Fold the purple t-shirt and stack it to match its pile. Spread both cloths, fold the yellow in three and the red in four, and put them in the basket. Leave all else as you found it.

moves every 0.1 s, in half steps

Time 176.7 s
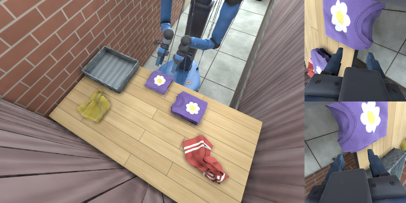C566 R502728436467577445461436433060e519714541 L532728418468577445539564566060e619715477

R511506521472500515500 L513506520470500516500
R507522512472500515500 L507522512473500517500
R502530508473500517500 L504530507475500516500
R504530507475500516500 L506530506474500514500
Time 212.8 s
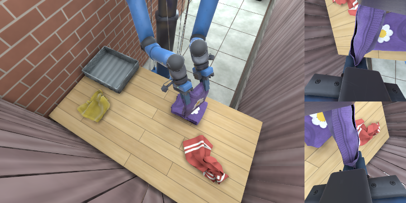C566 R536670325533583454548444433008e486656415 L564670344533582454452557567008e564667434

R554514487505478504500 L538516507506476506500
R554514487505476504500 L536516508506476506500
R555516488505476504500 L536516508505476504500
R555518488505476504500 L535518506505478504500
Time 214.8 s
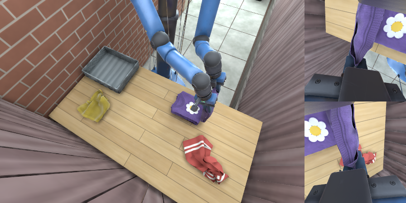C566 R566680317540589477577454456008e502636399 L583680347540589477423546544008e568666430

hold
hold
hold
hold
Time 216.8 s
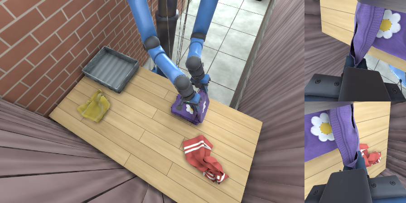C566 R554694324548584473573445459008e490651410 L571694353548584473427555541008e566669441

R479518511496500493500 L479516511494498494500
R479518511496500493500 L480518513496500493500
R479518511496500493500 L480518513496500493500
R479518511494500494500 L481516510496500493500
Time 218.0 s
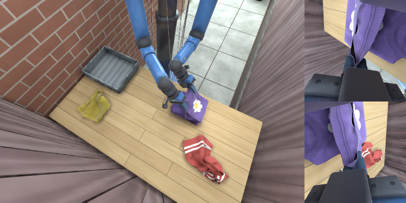C566 R541707331560573466563431464008e478663425 L558707361560573466437569536008e565670448

R485520510496500493500 L484520509496500493500
R485520510497500495500 L485520510496500493500
R482520509497500495500 L483520511495500496500
R482520509497500495500 L484520509495500496500
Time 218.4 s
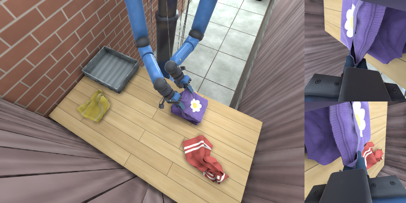C566 R537711333563569464560428466008e475665429 L554711363563569464440572534008e564670449

R490512507 L489512506
R498502501499500498500
R500500500
hold
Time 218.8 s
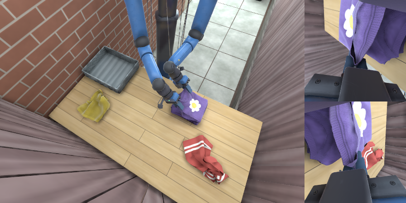C566 R537713333564568464559427466008e474665430 L553712363563568463441573534008e564670449

hold
hold
hold
R496506502498500496500 L496506502497500495500
R491512505494500494500 L491514505495500491500
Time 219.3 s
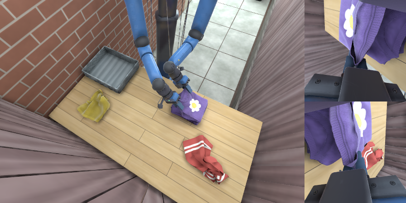C566 R536713333564568464559426466008e474666431 L553713363564567463442574533008e564670449

R488516507493500492500 L489516506495500491500
R488516507495500491500 L488514507496500493500
R489516506495500491500 L488516507495500491500
R489516506495500491500 L490516507495500491500
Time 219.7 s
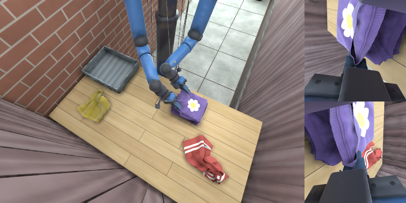C566 R534717335568562461554422469008e472667433 L551717365568562461446579531008e562670448

R492518507495500491500 L492518507496500493500
R494518506495498491500 L491520505496500493500
R494522506495498491500 L493520504495500491500
R493520504495500491500 L493520504493500492500
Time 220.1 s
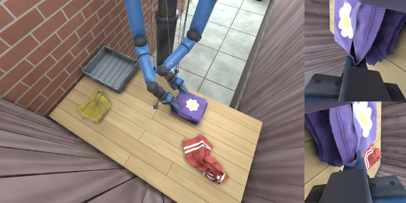C566 R532721336572556460549417472008e471667434 L549721366572556459451583528008e560669446

R495512503 L495512503
hold
L501500502
hold
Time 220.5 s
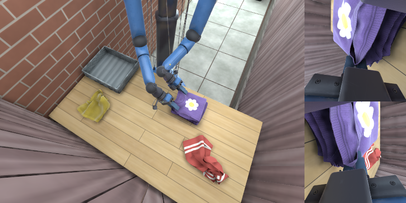C566 R531723336573554459547416473008e470667435 L548722366573554458453584526008e559669446

hold
hold
hold
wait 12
R496500502 L496500502
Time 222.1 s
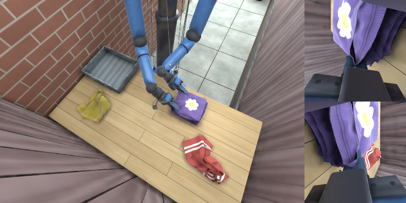C566 R532723336573554459547416473008e470667435 L548722366573554458453584527008e559669446

R493500504497500499500 L493500504501500497500
R491498505 L493500504
R493498504499500498518 L493500504499500498518
R496498502
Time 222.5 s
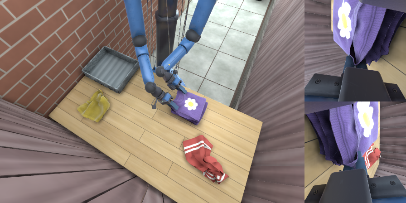C566 R530723337573554458547416474008e470668436 L547723367574553458454585526008e558669446

L498498501
R500498500
hold
hold
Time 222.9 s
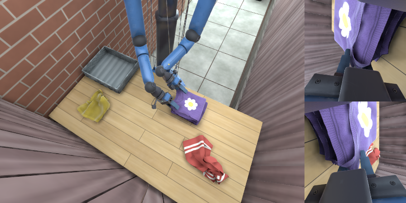C566 R530722337574553458546415474026e470668436 L547722367574553458454585526026e558669446

R498502501 L498500501
R491498505 L491496505
R484496509 L484494509
R481494510 L482492509
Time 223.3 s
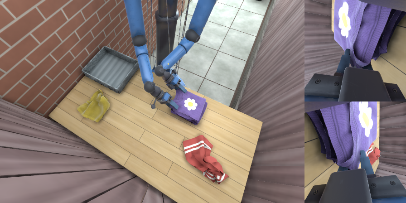C566 R528722338574553458547415474026e469668438 L545722368574553458454585526026e558669446

R483492511 L482492509
R483492511 L482494509
R482494509 L482494509
R482494509 L482492509501498502500
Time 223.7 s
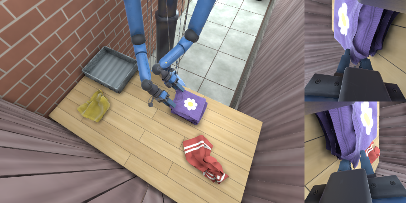C566 R524721340574553458546415474026e468669441 L541720370574553458454585526026e556669446

R482492509501500502500 L483492511502498504500
R482490509502500504500 L483492511502500504500
R482490509503500505500 L481492510502500504500
R482490509503500505500 L481490510502500504500
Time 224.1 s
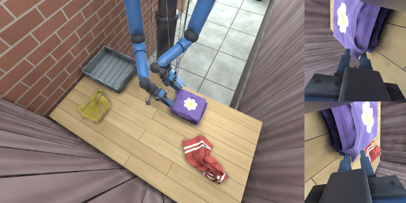C566 R520719343572556459549417473026e467670444 L537719372572555459452583527026e555668446

R482490509502500504500 L482490509502500504500
R482492512502500504500 L482492509502500504500
R483492511502500504500 L482492509502500504500
R489496506 L489494506502500504500
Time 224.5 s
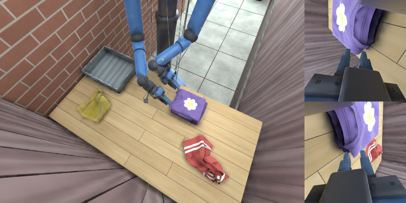C566 R517717345571558460551419472026e466670447 L534717374571558460450582528026e554668446

hold
hold
R502498499
hold
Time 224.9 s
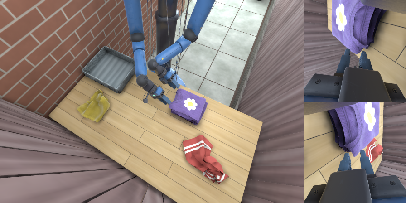C566 R516717345570559460551419471026e466670447 L533717375570559460449581529026e554668446

hold
R498496501503502501514 L500496500501500502514
R490482499509510504500 L502482499505504509500
R481466499516520509500 L504466498509506516500
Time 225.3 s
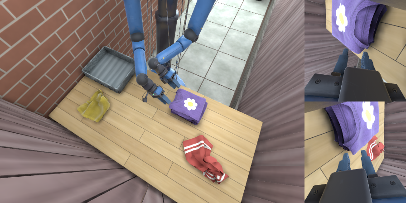C566 R514714345567562459551422465037e466670448 L533714374567563460446578532040e556669447

R477456499520524512500 L505458497513508520500
R477456499522526511500 L505456497513508520500
R477458499522526511500 L505456497513508520500
R475460500522526511500 L504458495510506519500
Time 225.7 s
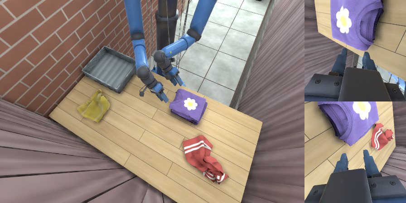C566 R509704345553574458548434443040e466670448 L534704374553576464437564543040e560670449

R474466498519530506500 L505468493507502517500
R475474495515532499500 L506480490502498512500
R478480496514532497500 L507484487499496512500
R478480496514534497500 L507482487498496513500
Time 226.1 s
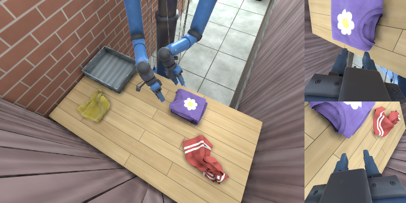C566 R504699344543579456532442425040e466670447 L535699371545582466430557543040e562670448

R477480499514534497500 L507482487498498513500
R477480499512534498500 L509482486498498513500
R476480497512534498500 L509484486498496513500
R477480499513534495500 L508484489498496513500
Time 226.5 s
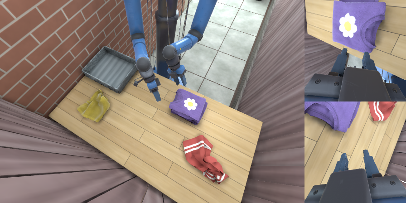C566 R498694344533583455509449414040e467670446 L537696368538586465423550540040e563670448

R477480499513534495500 L507482487498498513500
R477480499514532497500 L507482487499498512500
R477480499514532497500 L507482487499496512500
R477480499514534497500 L507482487498496513500
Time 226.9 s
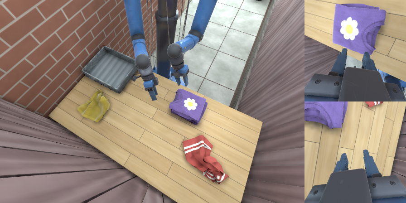C566 R494691344525586456488457410040e467669443 L538692366531589465419544539040e563670447

R477480499514534497500 L509482486498496513500
R477480499514534497500 L509482486499498512500
R477480499514534497500 L507484487499498512500
R478480501514532497500 L507484487498496513500
